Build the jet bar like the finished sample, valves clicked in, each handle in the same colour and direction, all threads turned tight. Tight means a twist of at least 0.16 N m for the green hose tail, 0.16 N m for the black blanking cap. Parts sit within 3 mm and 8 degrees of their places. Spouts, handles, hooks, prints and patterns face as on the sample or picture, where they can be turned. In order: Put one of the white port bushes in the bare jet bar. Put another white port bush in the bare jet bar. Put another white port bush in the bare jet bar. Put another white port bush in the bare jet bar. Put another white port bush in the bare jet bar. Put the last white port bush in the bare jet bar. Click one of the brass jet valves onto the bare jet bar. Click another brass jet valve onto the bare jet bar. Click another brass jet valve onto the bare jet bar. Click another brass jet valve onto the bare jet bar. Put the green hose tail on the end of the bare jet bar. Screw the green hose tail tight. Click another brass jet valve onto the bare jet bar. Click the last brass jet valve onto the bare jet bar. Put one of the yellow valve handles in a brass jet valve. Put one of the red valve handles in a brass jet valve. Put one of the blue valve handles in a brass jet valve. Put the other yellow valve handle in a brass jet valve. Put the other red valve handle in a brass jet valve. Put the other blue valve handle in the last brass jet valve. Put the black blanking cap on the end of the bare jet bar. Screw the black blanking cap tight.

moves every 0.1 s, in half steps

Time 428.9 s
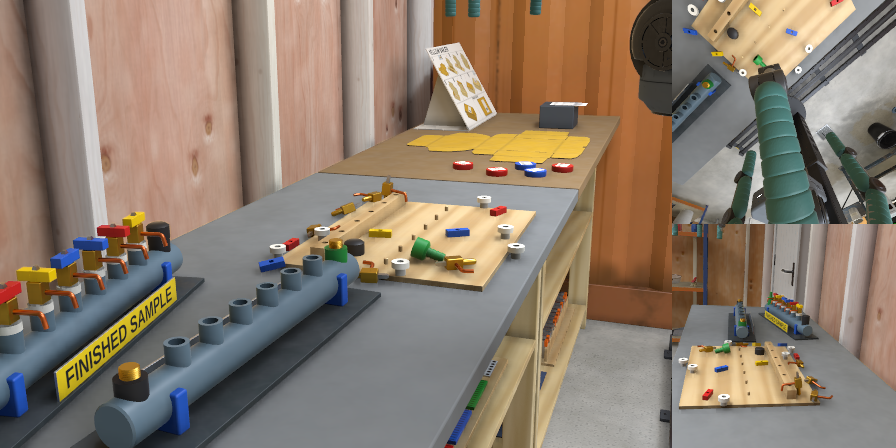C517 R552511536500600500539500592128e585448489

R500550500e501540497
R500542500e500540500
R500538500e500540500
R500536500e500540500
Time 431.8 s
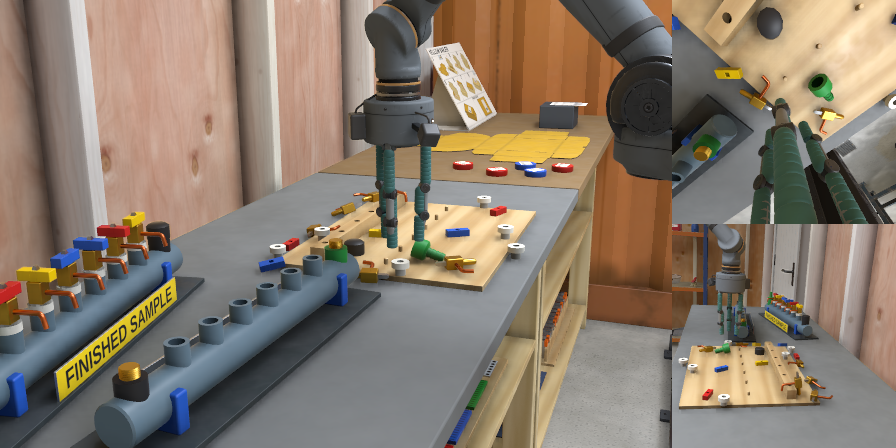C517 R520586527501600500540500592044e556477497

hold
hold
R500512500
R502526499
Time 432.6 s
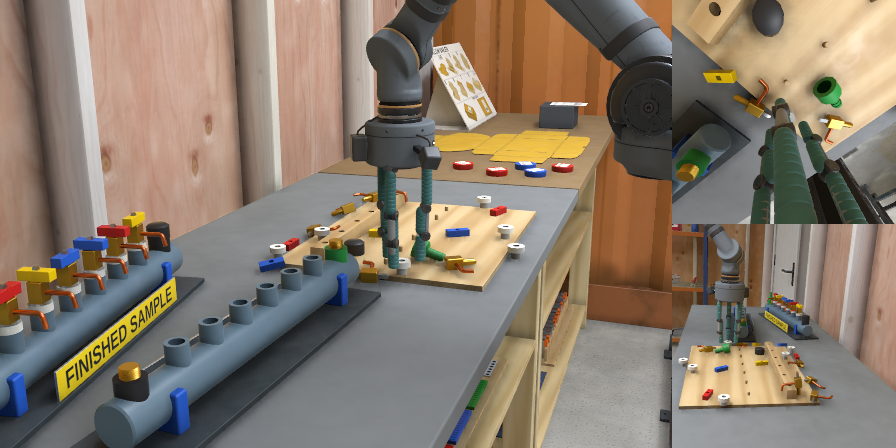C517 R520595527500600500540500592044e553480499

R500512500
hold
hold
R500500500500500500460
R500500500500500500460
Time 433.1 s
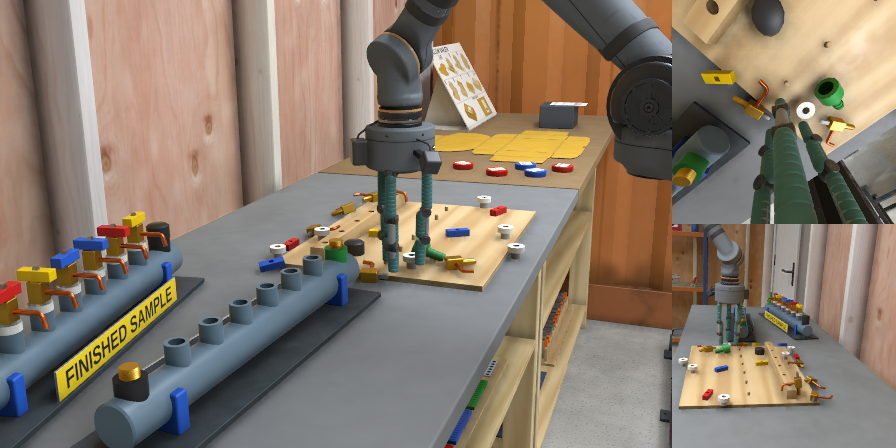C517 R520596527500600500540500592042e553481500

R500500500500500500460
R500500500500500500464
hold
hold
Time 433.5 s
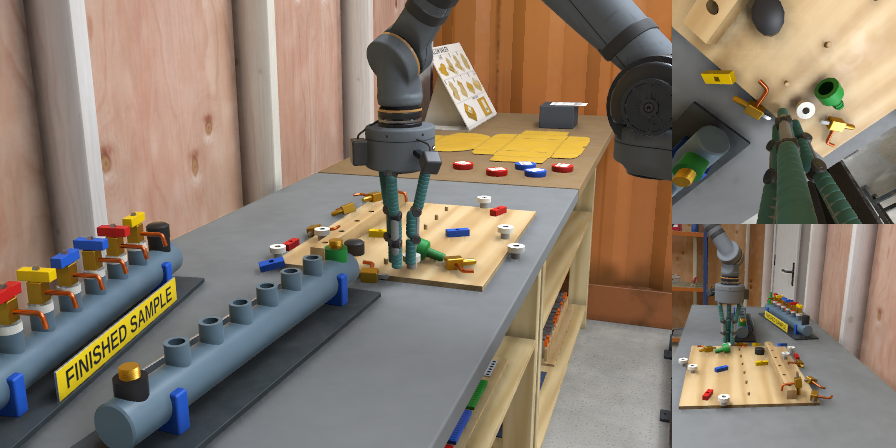C517 R520596527500600500540500592011e553481500

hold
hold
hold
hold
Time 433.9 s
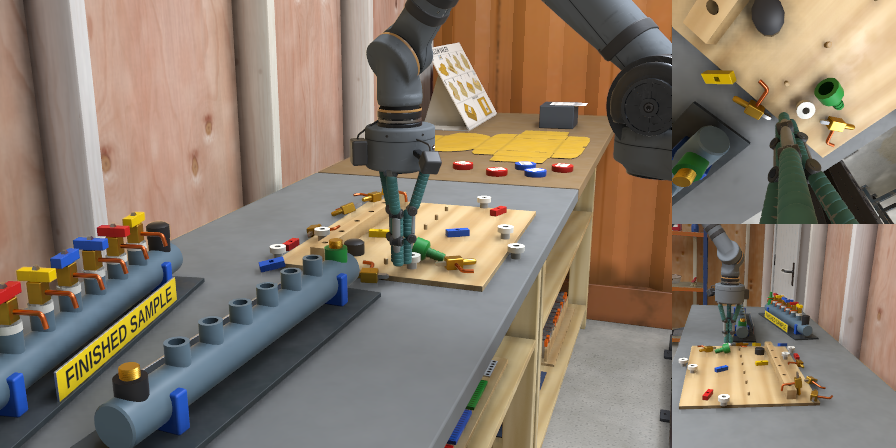C517 R520596527500600500540500592002e553481500

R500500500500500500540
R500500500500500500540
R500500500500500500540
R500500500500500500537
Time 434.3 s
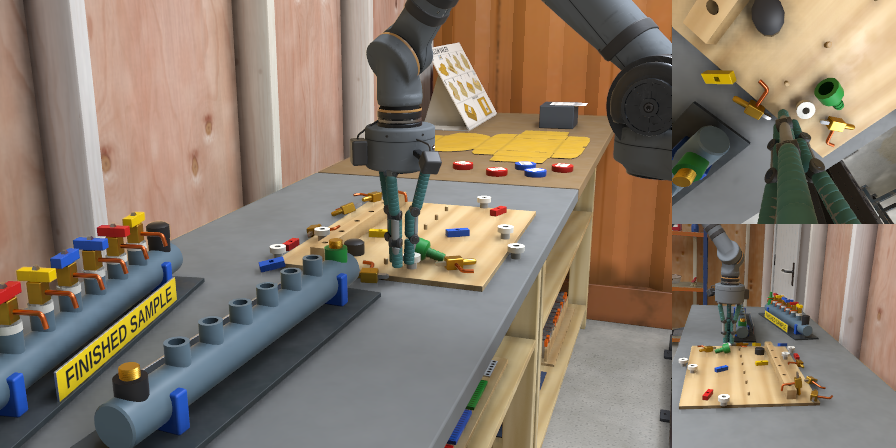C517 R520596527500600500540500592015e553481500

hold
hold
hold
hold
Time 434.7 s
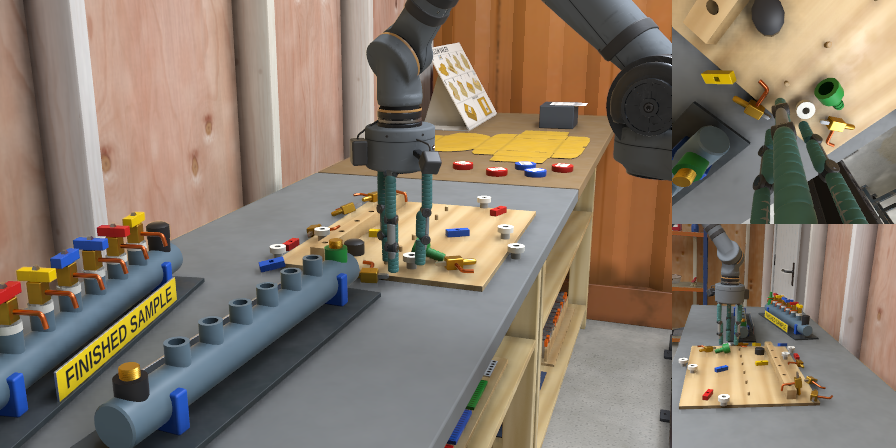C517 R520596527500600500540500592044e553481500

hold
hold
R500480500
R500460500
R500456500
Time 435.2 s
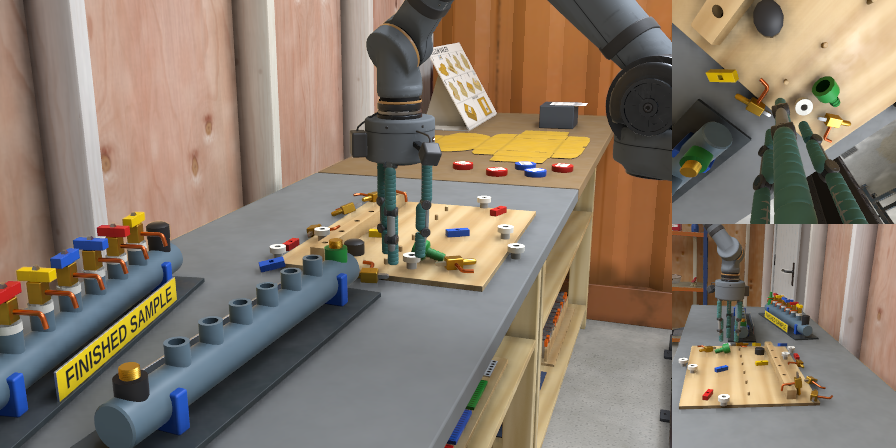C517 R520591527500600500540500592044e554479498

R498464501
R498478501
hold
hold
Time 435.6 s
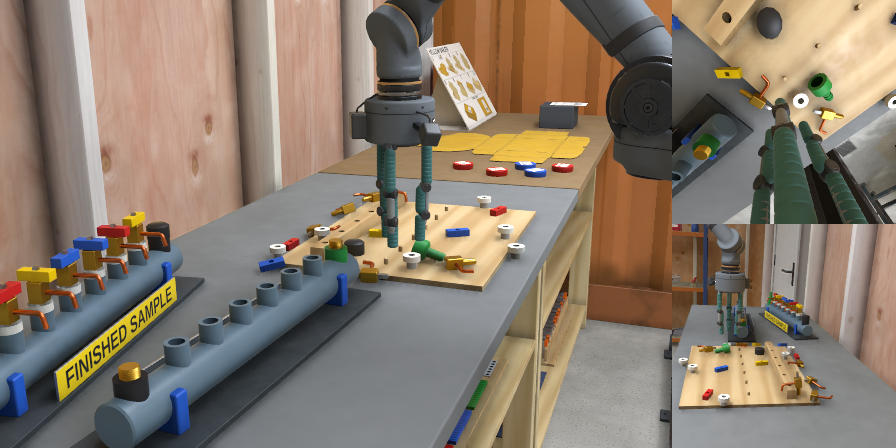C517 R520586527500600500540500592044e556477497

hold
R510508518
R521516533
R526526536
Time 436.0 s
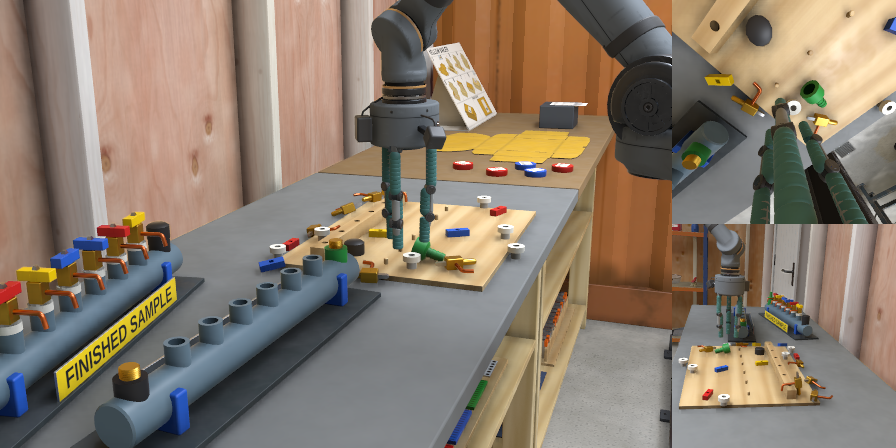C517 R523589531500600500540500592044e557478499

R522532529502498499500
R511534515
R503530503
R500518500
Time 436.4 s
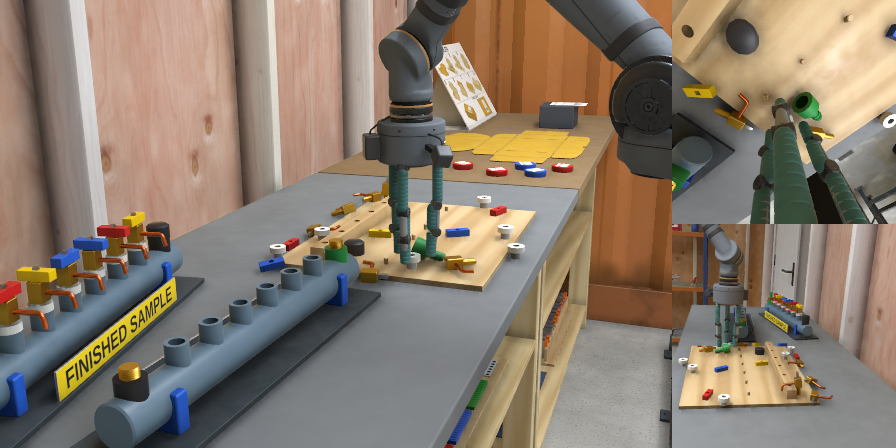C517 R525596534501600501539499592044e556481504

hold
hold
R499500498500500500460
R500500500500500500460
R500500500500500500460
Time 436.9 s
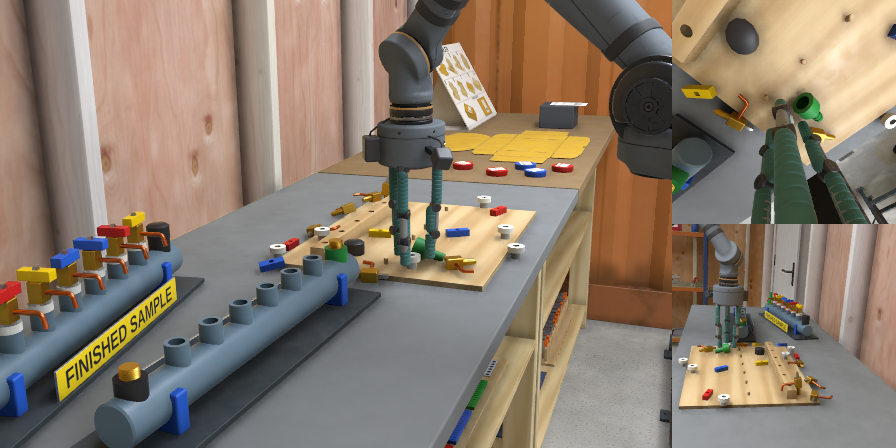C517 R525596534501600501539499592038e556482504

R500500500500500500462
hold
hold
hold
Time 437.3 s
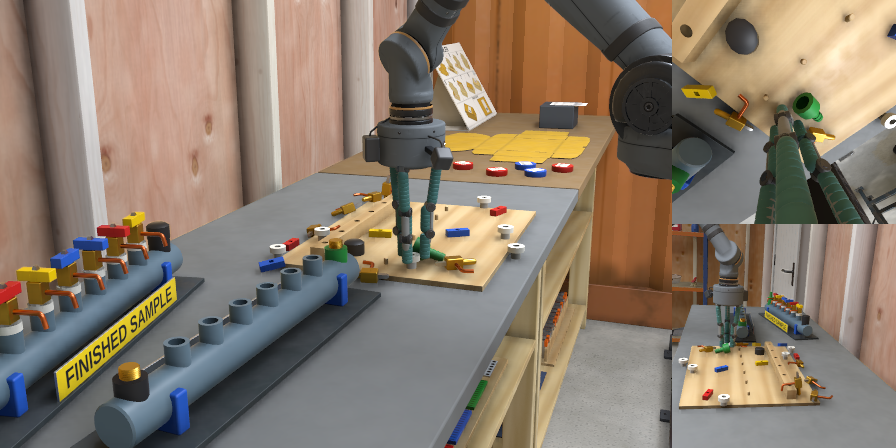C517 R525596534501600501539499592025e556482504

hold
hold
hold
R499478498
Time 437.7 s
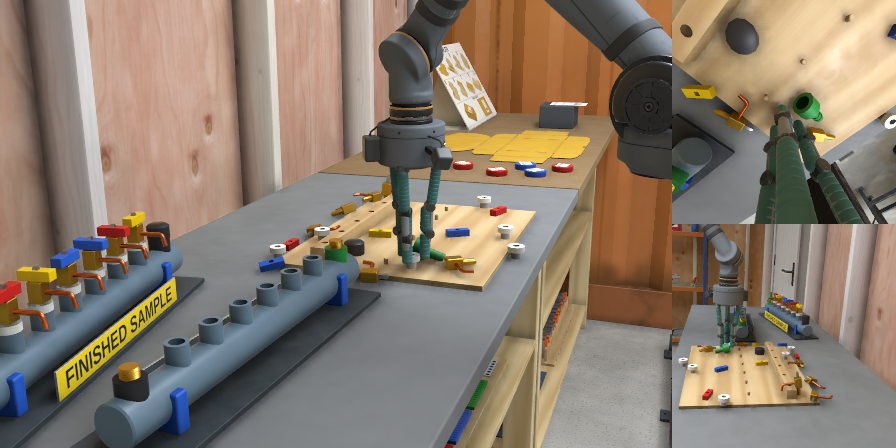C517 R525596534501600501539499592024e556482504

R493456492
R477446465
R461446441500502500500
R452452425
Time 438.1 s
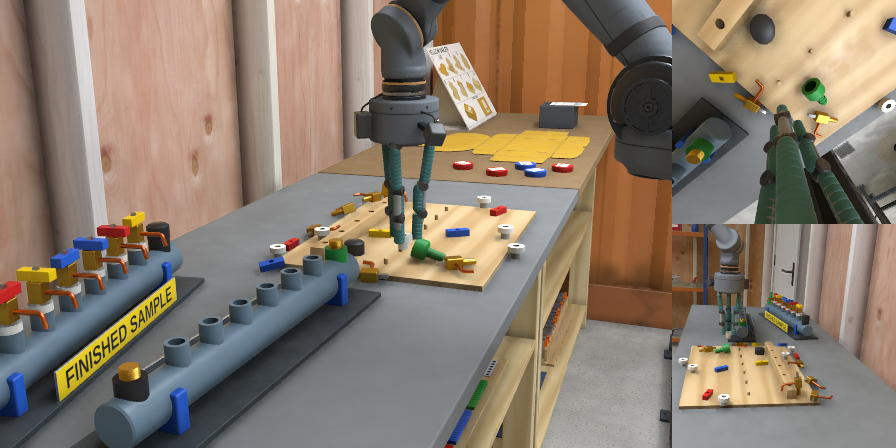C517 R520585527500600501540499592024e557476496

R450458421
R450464419
R447470416498502501500
R444478415
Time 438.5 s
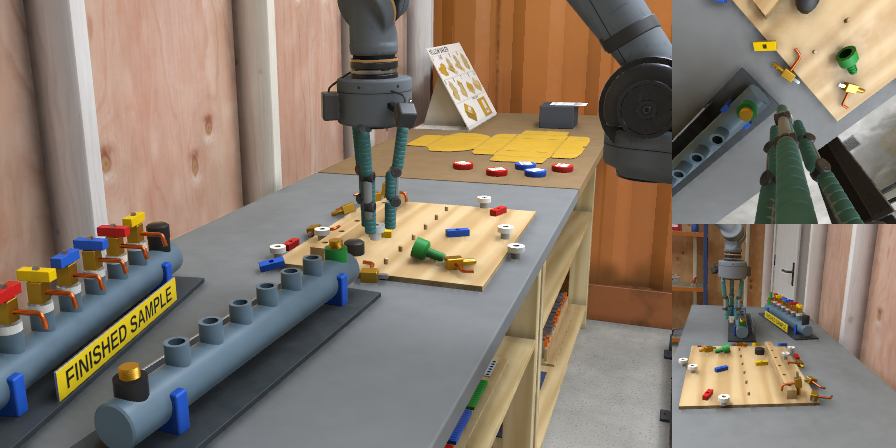C517 R509577509500600501541499591024e553472483

R444482415
R444484413
R442486413
R444490413498502501500
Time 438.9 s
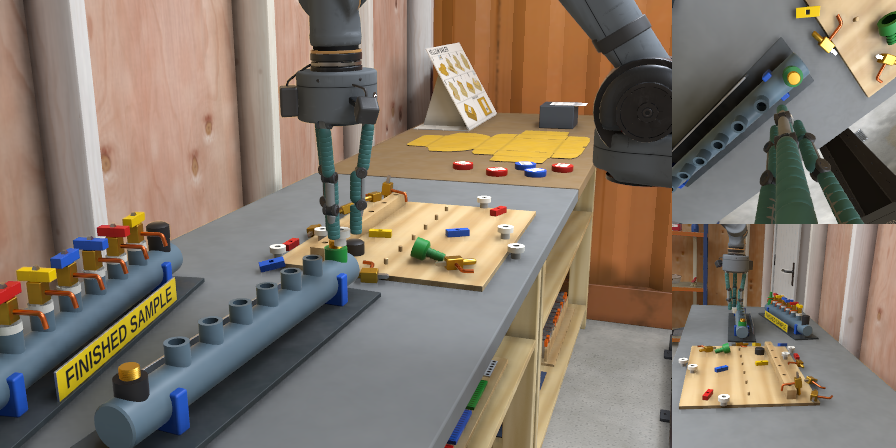C517 R497573490500600501541499591024e546472472

R444490415
R444490415
R444490413
R444490413501502502500
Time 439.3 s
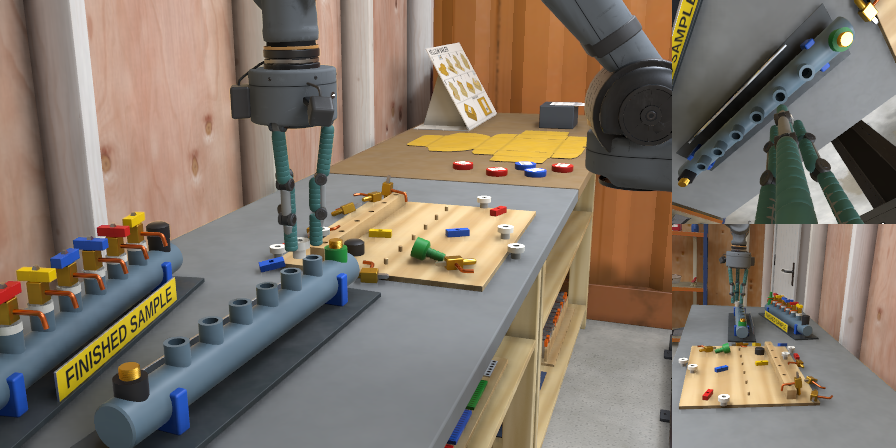C517 R484571470500600500542500591024e538474462

R444492415
R444492413
R444494413
R444498413
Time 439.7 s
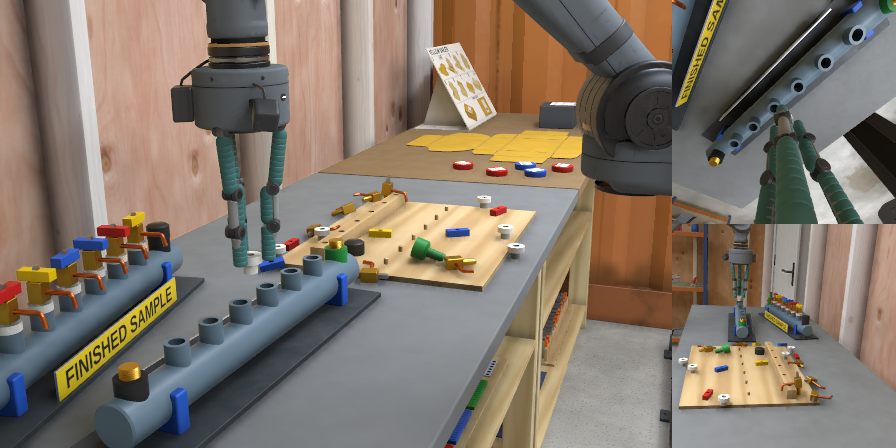C517 R472569451500600501543499590024e529478450

R444504415498502501500
R445514417
R446522420
R458520438
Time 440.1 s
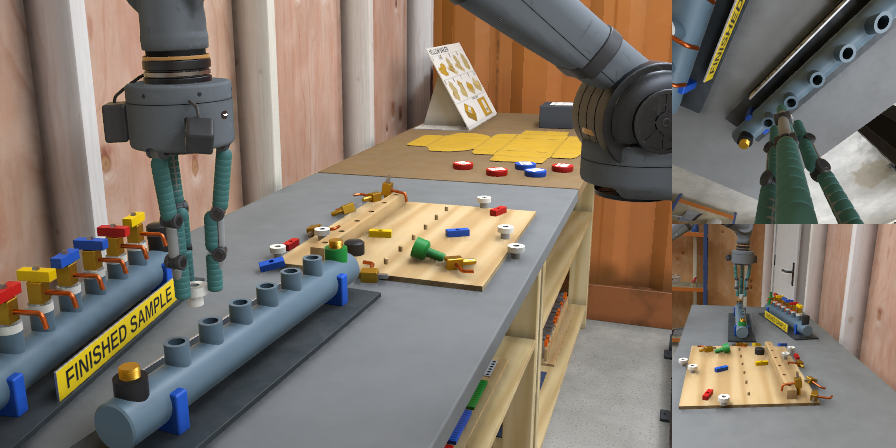C517 R460571432501600500544500590024e518488438

R473514460
R488506483
R496502495
hold
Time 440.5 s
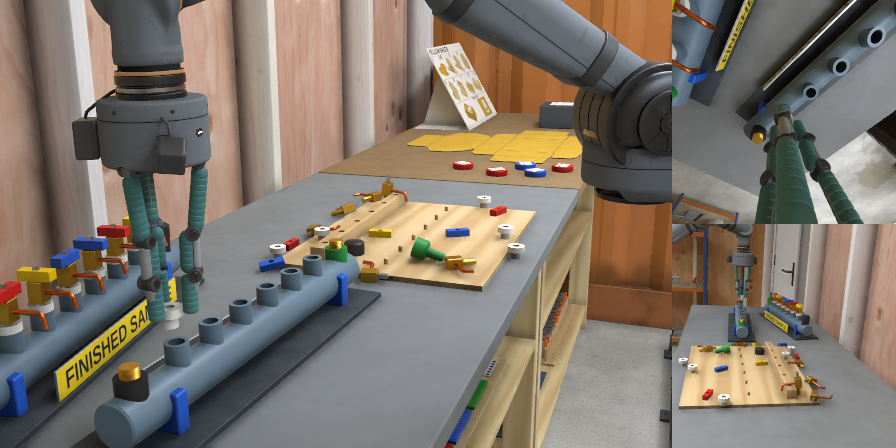C517 R457573427500600500544500590024e515491435

hold
R505504496
R508510493
R506510494
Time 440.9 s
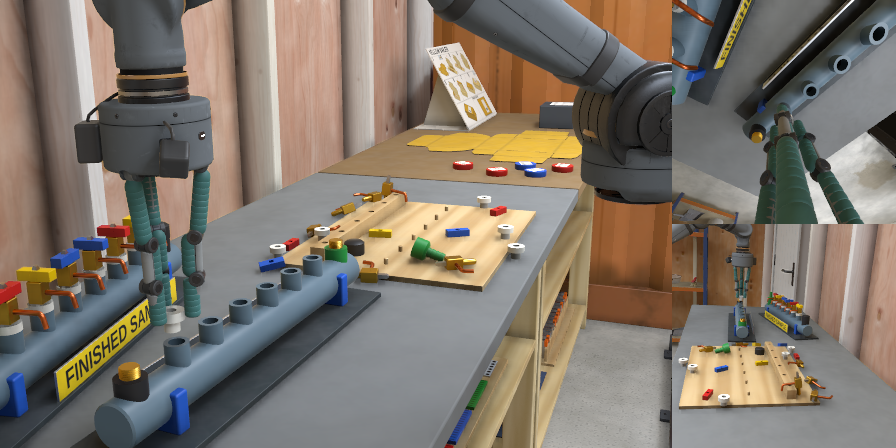C517 R457575426500600500543500590024e515491434

R502512499
R503518501
R500524500
R499526498
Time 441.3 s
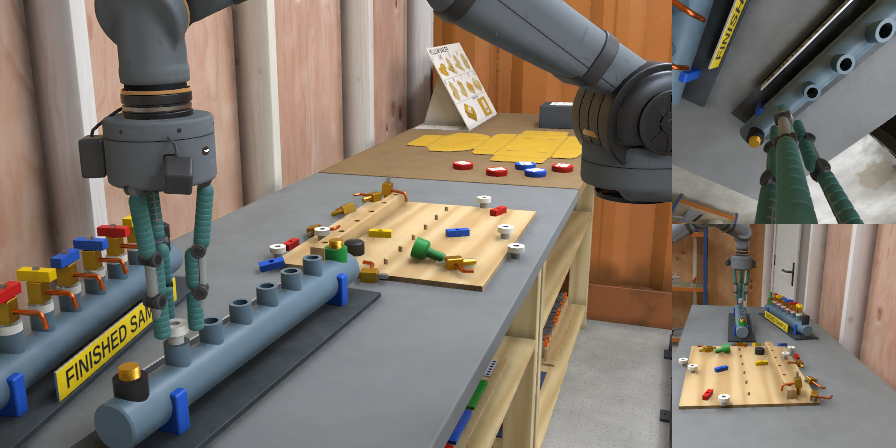C517 R458578426500600500544500590024e515491434

R500528500
R500532500502500499500
R498534501
R498528501
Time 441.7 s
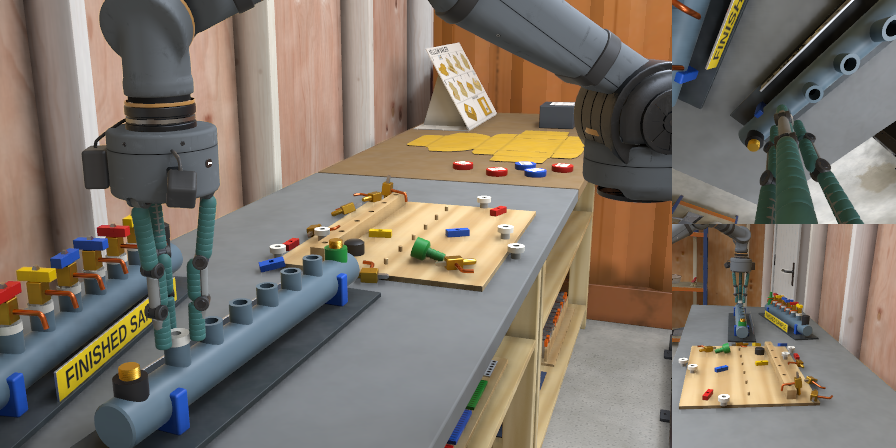C517 R458580426499600501544500590024e515492434

R498528501
hold
hold
R498520501
R498512501
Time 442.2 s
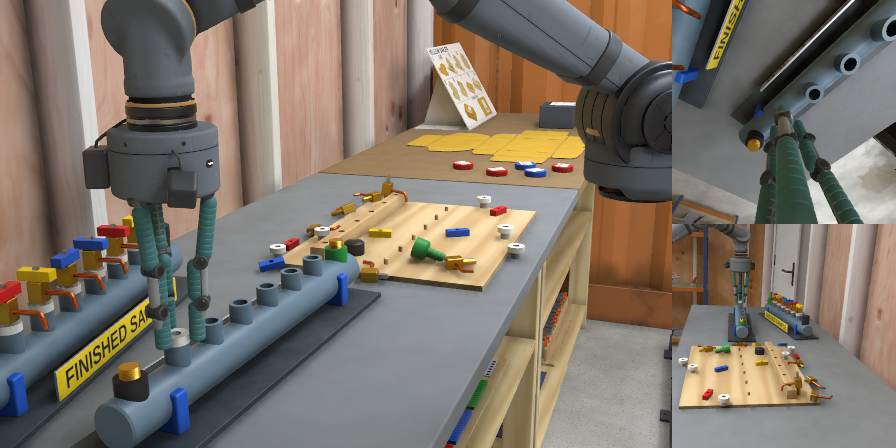C517 R458580426498600501544500590024e515492434

R498504501
R500498500
hold
hold
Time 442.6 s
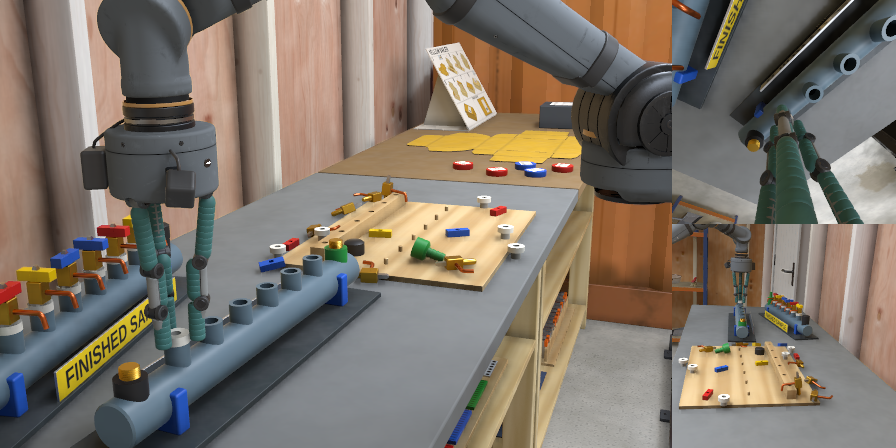C517 R458580426499600501544500590024e515491434

R500496500500500500512
hold
hold
R500500500
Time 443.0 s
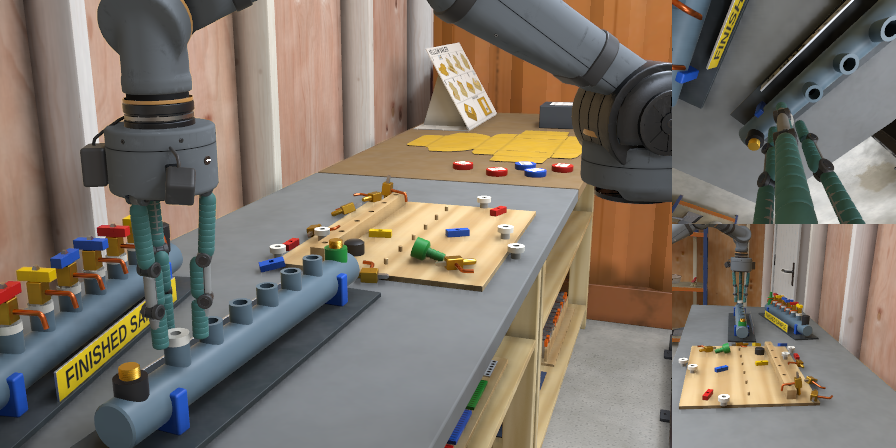C517 R458579426499600501544500590036e515491434

hold
hold
hold
hold
R506482506
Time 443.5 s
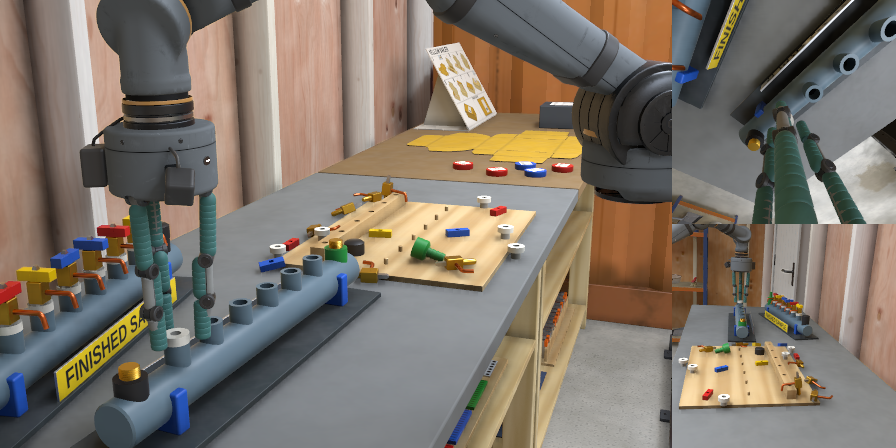C517 R458580426499600501544500590037e515491434

R515462516500500500507
R538458541
R558468564
R568476577e558452559
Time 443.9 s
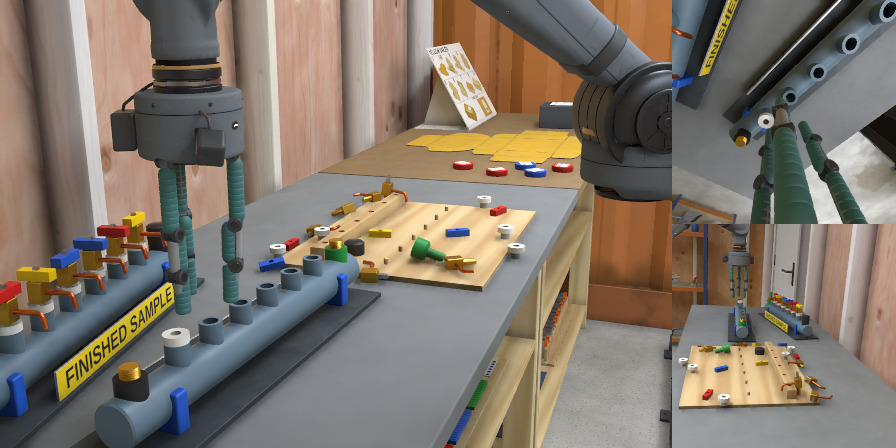C517 R465572434499600501544500590043e523482440

R570484577
R570492577
R570500577499498498500
R570506577
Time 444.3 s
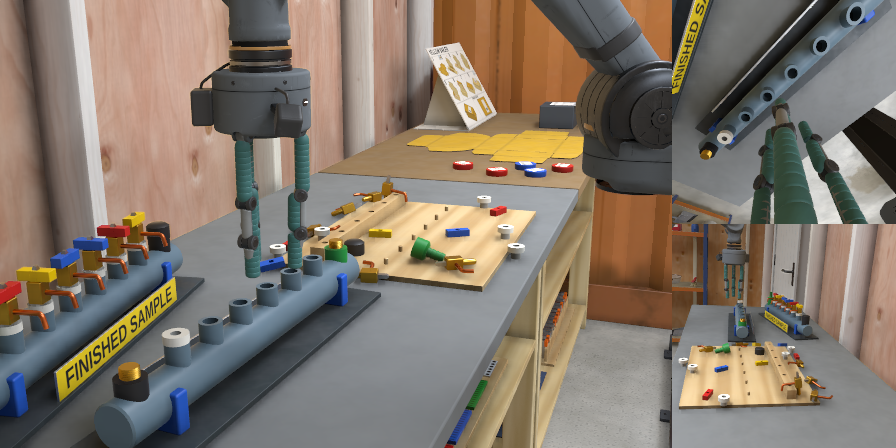C517 R481570451498600500543500590044e536474452

R571508579
R570512577
R569514575
R570514577
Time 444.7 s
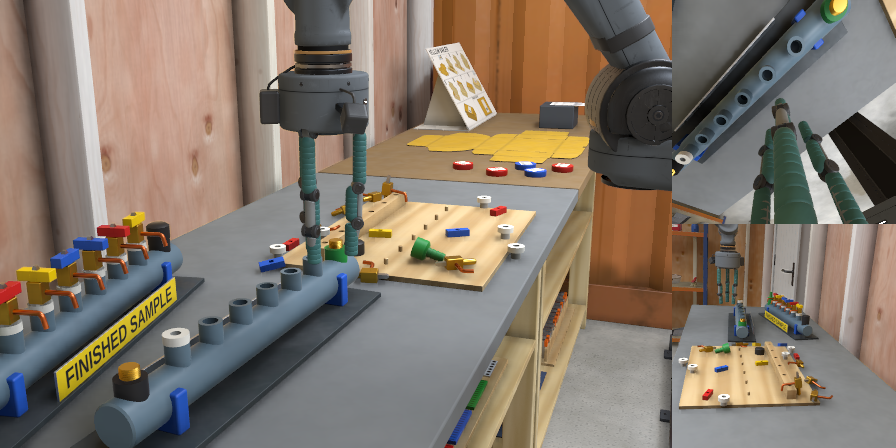C517 R496572468499600500543500590044e548469462

R568514577501498497500
R568514577
R570514577
R570514577
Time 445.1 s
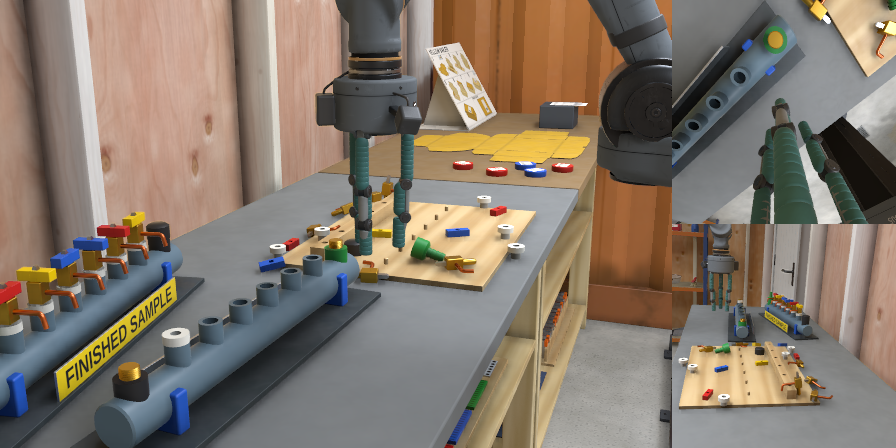C517 R511576486499600500542500591044e558467471

R570514577
R568514577
R568514577
R570514577
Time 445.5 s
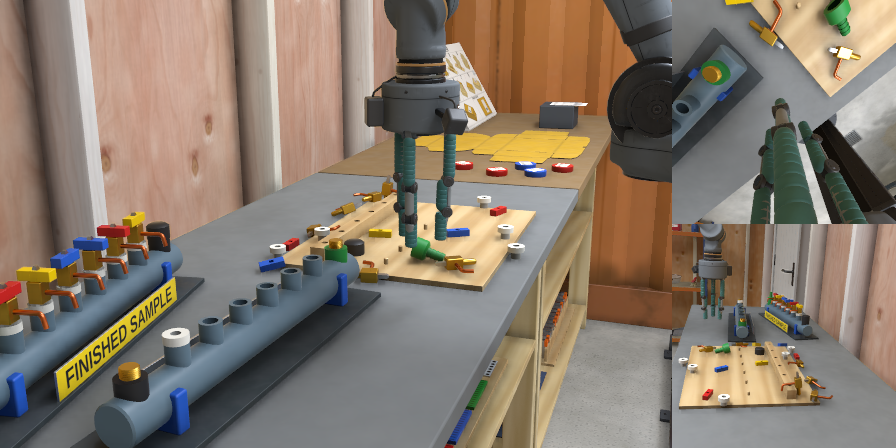C517 R526579503499600500542500591044e566466481

R570514577
R570514577
R567514575500498500500
R567514575
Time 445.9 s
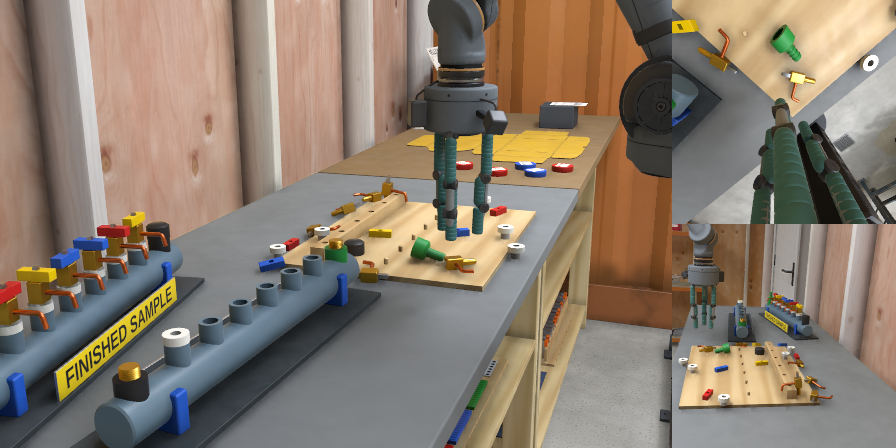C517 R542582520499600500541501591044e574468491

R570514577
R570514577501500497500
R568514577
R566516578502498499500
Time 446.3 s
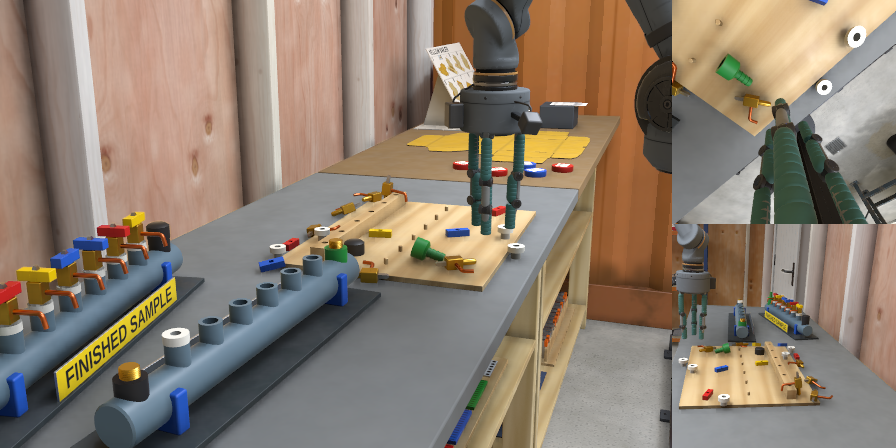C517 R557585537500600499541500591044e582471502

R564516572
R551514555
R532512536
R515508516
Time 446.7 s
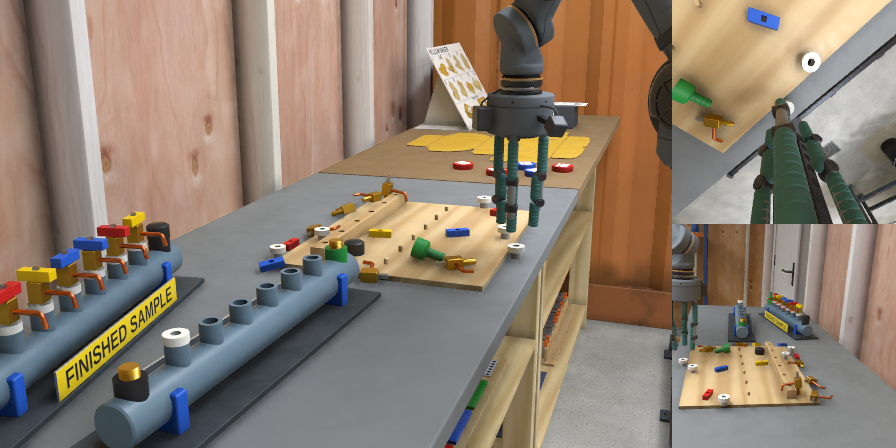C517 R568588549500600499540501592044e588474511

R506502505
hold
hold
R498500501
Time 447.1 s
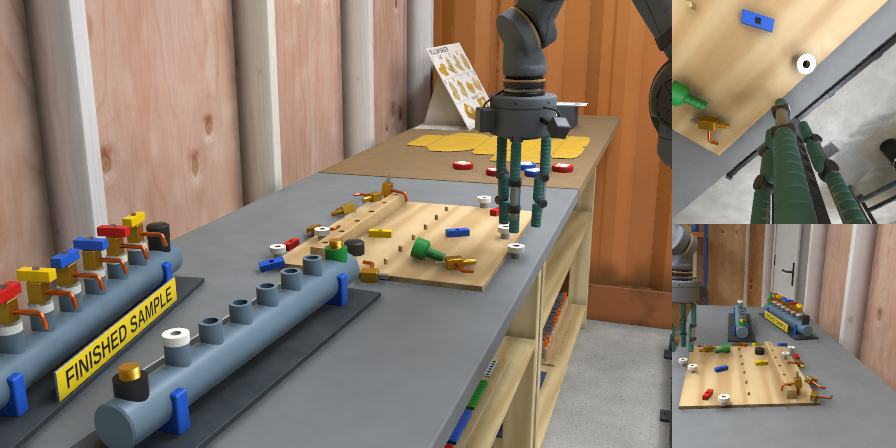C517 R569589550500600500540500592044e588474511

hold
hold
hold
R500512500
R499526503
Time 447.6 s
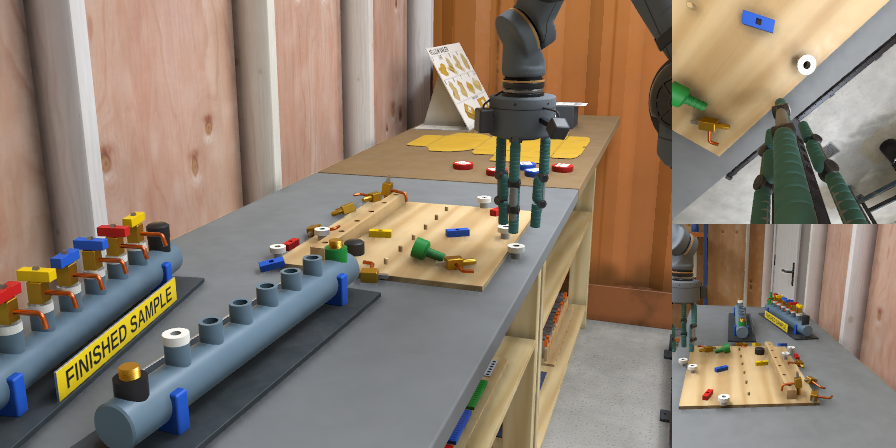C517 R569590550500600500540500592044e588475512

R499532503
R498532501
R499528498
R502522499
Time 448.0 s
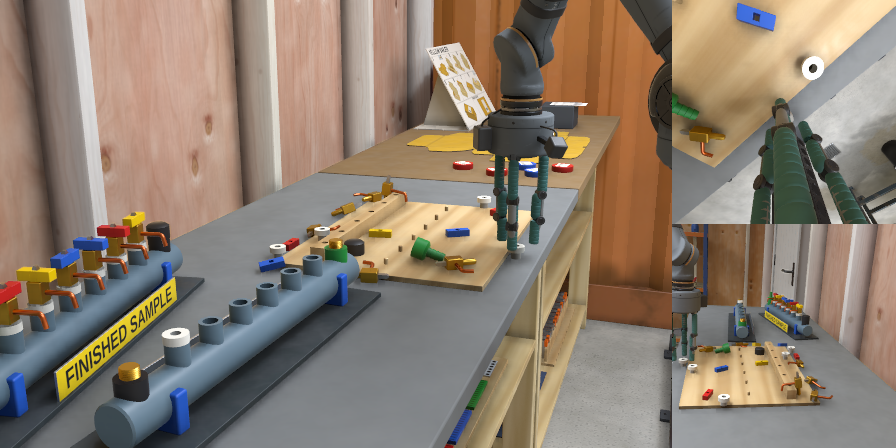C517 R568596550500600500540500592044e586478515

R500512500
hold
hold
R500500500501500497460
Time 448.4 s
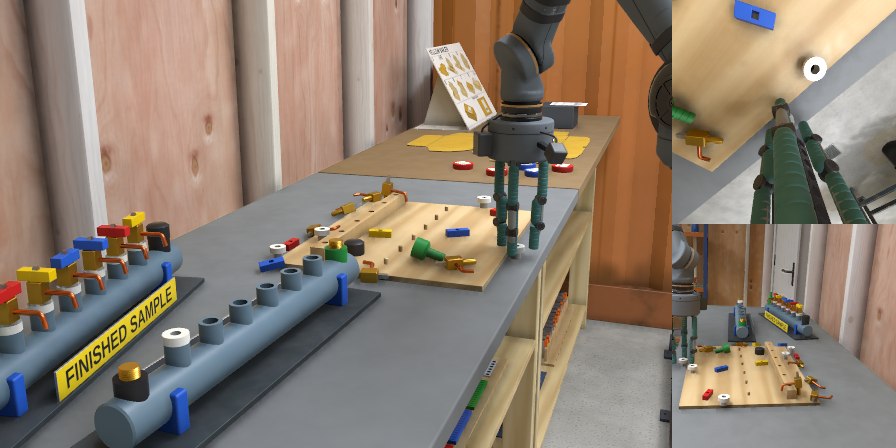C517 R568598550500600500540500592044e585479516

R500500500499500498460
R500500500500498500460
R503500501500500500461
R500500500500500500500
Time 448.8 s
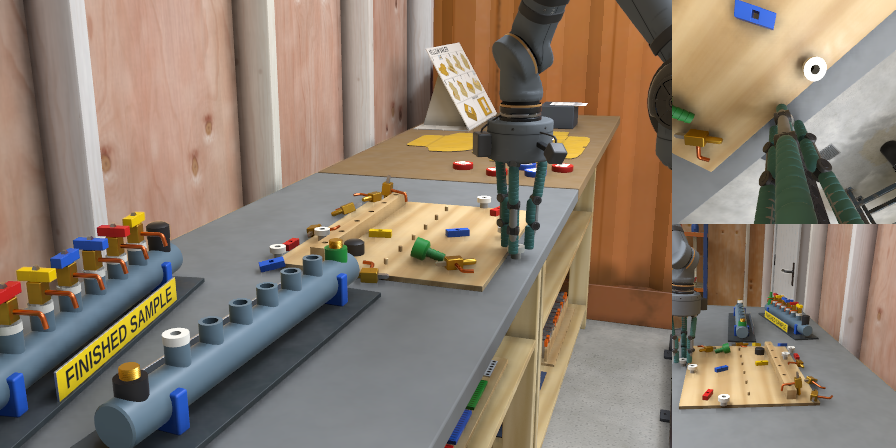C517 R569598550501600500540499592025e585479516

hold
hold
hold
hold
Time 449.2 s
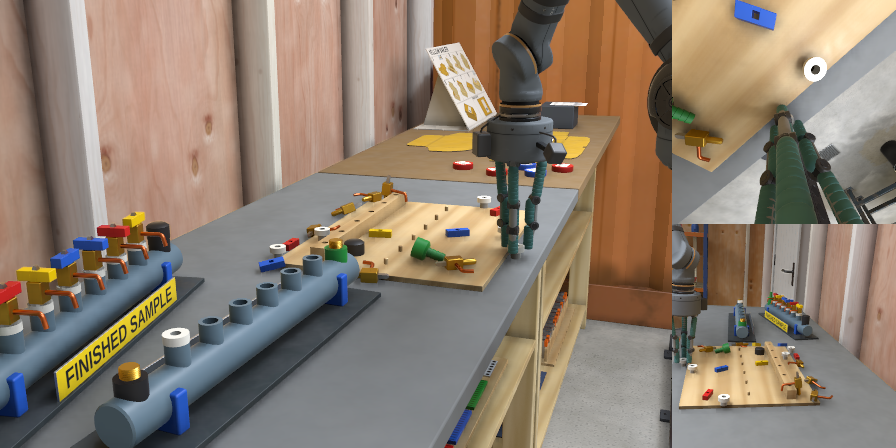C517 R568598550501600500540499592024e585479516

hold
R499478498
R493458490
R468458466
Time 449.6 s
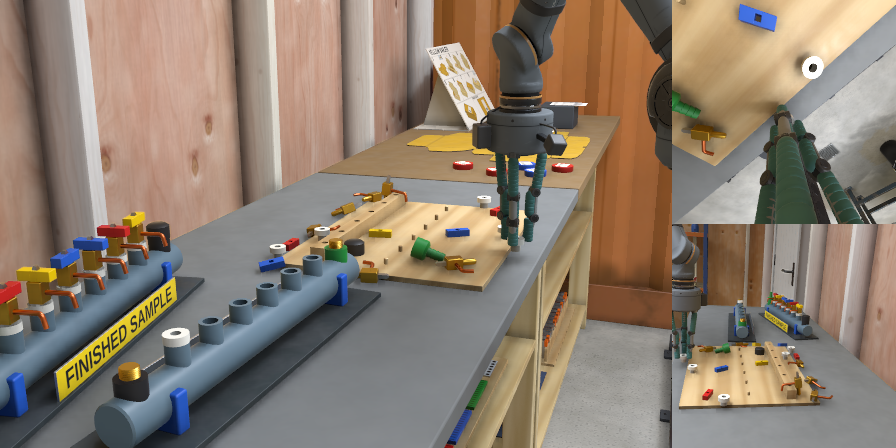C517 R568593550501600501539499592024e586476513

R444468440
R429476428
R429480426498502501500
R431482425498502501500
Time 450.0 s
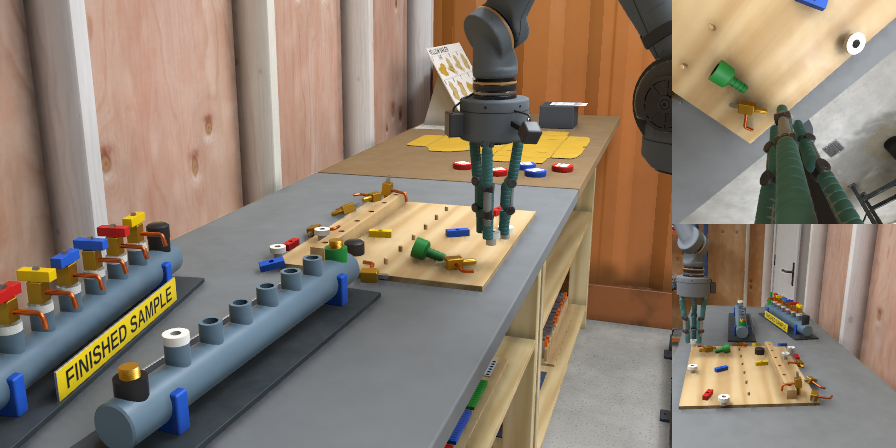C517 R554587535501600501540499592024e578471502

R431484425
R429484426
R429482426498502501500e470492457
R429482426e470494459
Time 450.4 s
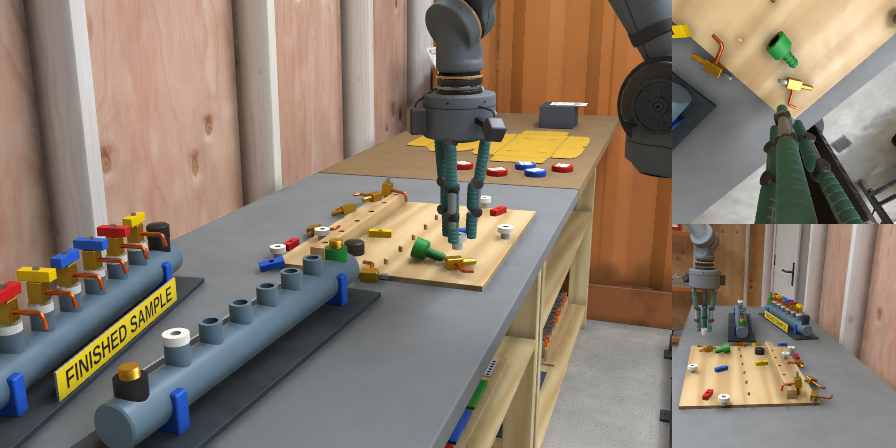C517 R538584518501600501541499591024e570468491

R431482425
R429484426
R429484426
R429482426
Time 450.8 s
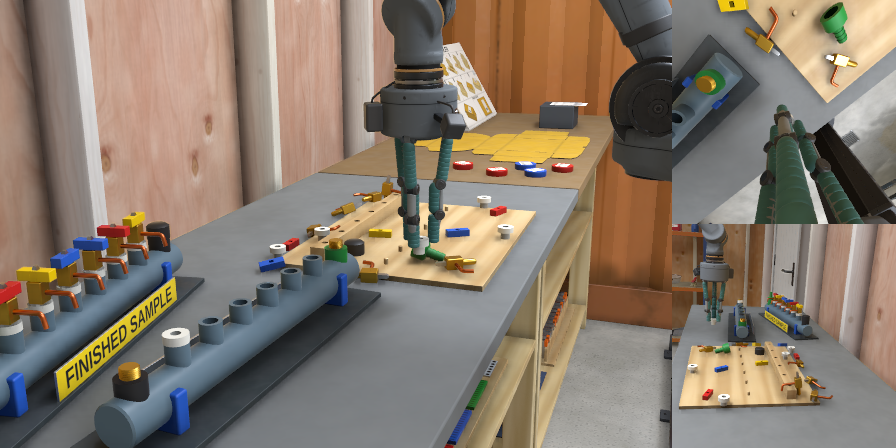C517 R523580502501600500541499591024e563468481

R429482426500502500500
R429484426
R429484426
R429482426499500503500
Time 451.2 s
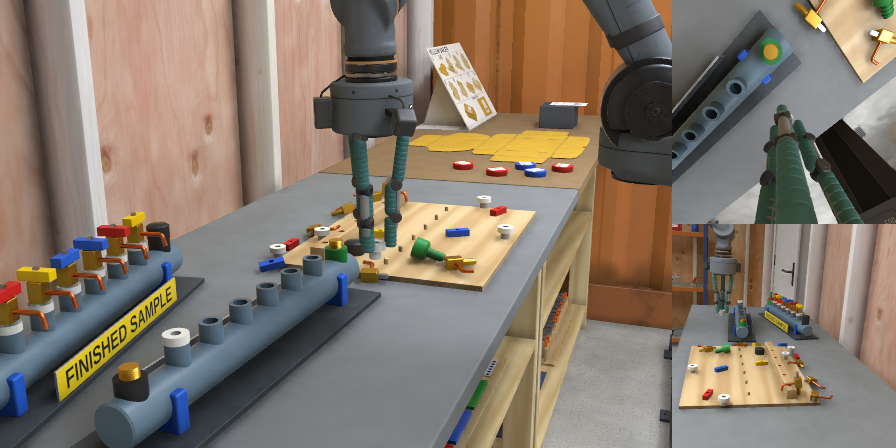C517 R507576485501600501542499591024e553468471

R429482426
R431484425
R429484426
R429486426500502500500
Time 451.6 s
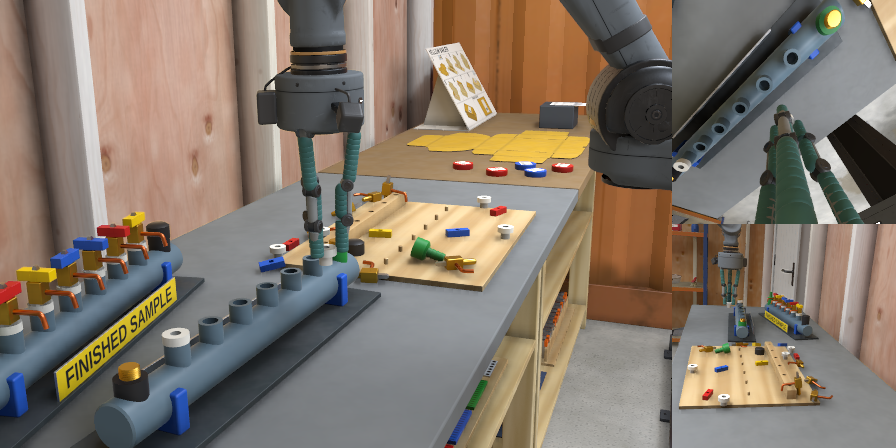C517 R492572468501600500542499591024e543471462

R429488426
R429494426
R429500426499500503500
R429510426
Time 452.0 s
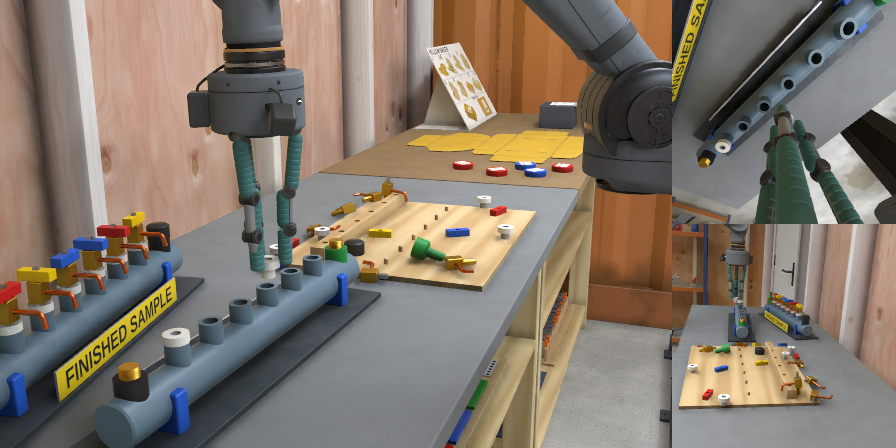C517 R476570452501600500543499590024e531477452

R432518431
R448520447501502502500
R467514466
R483506484
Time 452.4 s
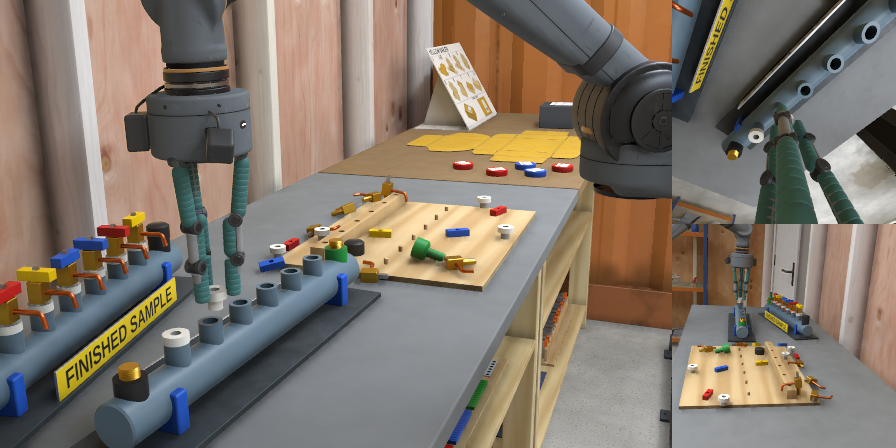C517 R465574439501600501544499590024e521485444

R494502495
hold
hold
R500510500
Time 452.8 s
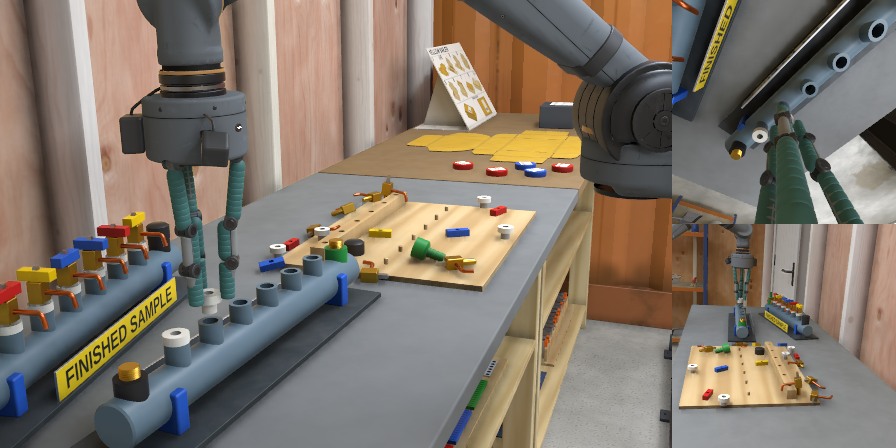C517 R464574439500600500544500590024e521485443

R500522500
R500526500
R500524500
R500524500
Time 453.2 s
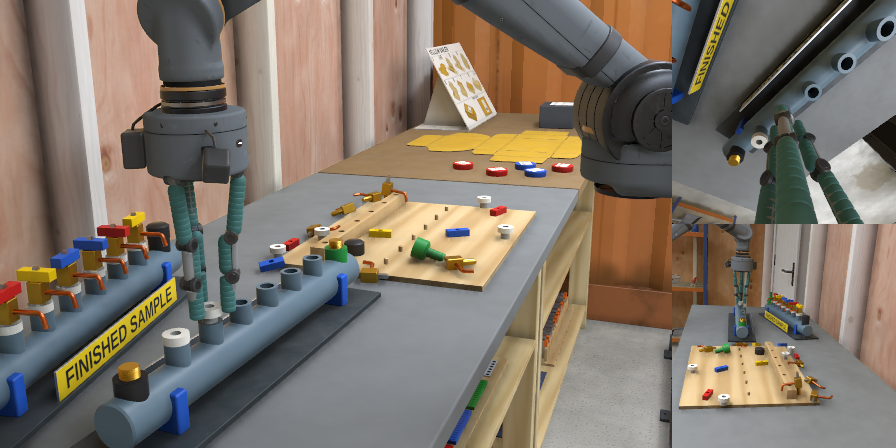C517 R464578439500600500544500590024e520486443

R500528500
R500530500
R500530500
hold
